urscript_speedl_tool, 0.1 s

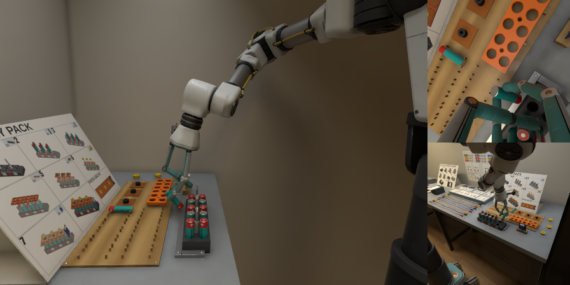R -116 288 631, -27 96 -3, 96 27 7, 42, tips 0 53 154, 11 7 201, -16 5 202. Base. Camera 351, 1 21 98, 100 -5 0

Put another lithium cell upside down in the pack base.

speedl(in_tool([-0.004, 0.032, -0.026, -0.74, -0.05, 0.01]), a=5)
rq_move(215)
set_thumb([0.000, 0.000, 0.000])
set_index([0.000, 0.000, 0.000])
set_middle([0.000, 0.000, 0.000])
set_base([0.000, 0.000, 0.00])
